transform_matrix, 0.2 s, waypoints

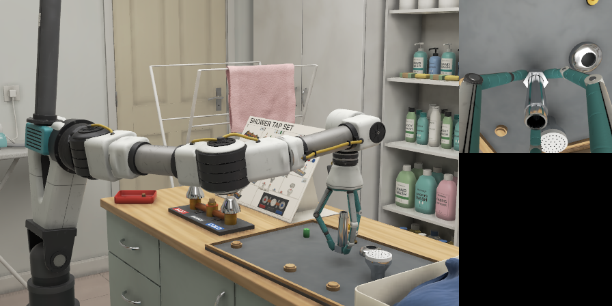R 515 -570 926, 0 1 -100, 61 -79 -1, 29, tips 0 -21 199, 19 11 199, -17 10 199. Base. Camera -575 -1607 1430, 58 79 -18, 81 -59 -1
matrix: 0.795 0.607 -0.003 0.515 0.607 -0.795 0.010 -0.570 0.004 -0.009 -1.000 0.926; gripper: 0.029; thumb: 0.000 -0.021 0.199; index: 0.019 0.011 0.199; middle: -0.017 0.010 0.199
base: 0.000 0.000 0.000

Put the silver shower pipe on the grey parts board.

matrix: 0.802 0.597 0.002 0.515 0.597 -0.802 0.004 -0.576 0.004 -0.002 -1.000 0.922; gripper: 0.014; thumb: 0.000 0.000 0.191; index: -0.010 -0.006 0.186; middle: 0.012 -0.008 0.186
